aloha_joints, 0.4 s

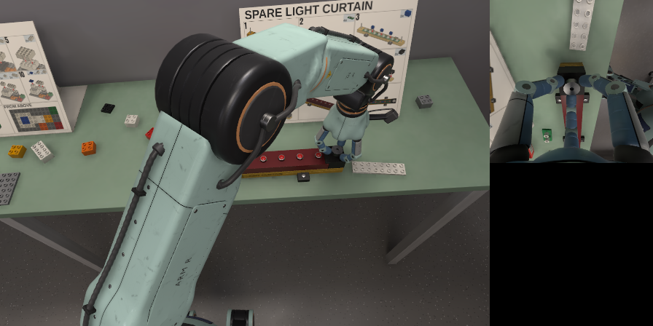R joints 43 35 84 8 55 164, 399 -385 71, 0 0 -100, -85 52 0, 28, tips 0 -22 146, 19 11 146, -19 11 146. Torso joints 253. Base. Camera -29 -196 722, 53 5 -85, -3 -100 -7
[0.753, 0.603, 1.475, 0.132, 0.957, 2.869, 0.20, 0.000, -0.022, 0.146, 0.019, 0.011, 0.146, -0.019, 0.011, 0.146, 0.253, 0.000, 0.000, 0.000]

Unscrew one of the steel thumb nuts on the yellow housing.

[0.752, 0.603, 1.475, 0.132, 0.957, 2.791, 0.06, 0.000, -0.019, 0.146, 0.014, 0.008, 0.147, -0.018, 0.011, 0.147, 0.253, 0.000, 0.000, 0.000]
